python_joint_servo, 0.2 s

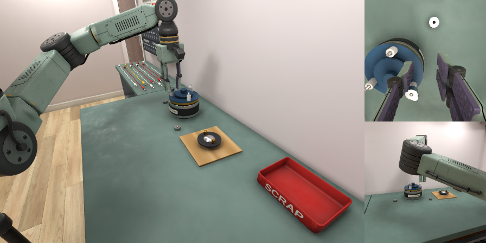R joints -51 108 74 90 71 105 61, 735 22 160, 0 -1 -100, -96 26 0, 35. Torso joints 583. Base. Camera 319 -465 403, 58 61 -54, 71 -70 -4
arm.servo_j([-0.886, 1.882, 1.292, 1.578, 1.239, 1.831, 1.058])
arm.gripper.move(0.035)
torso.move(0.583)
base.move(0.000, 0.000, 0.000)

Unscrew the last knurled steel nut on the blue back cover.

arm.servo_j([-0.883, 1.885, 1.306, 1.516, 1.261, 1.843, 1.557])
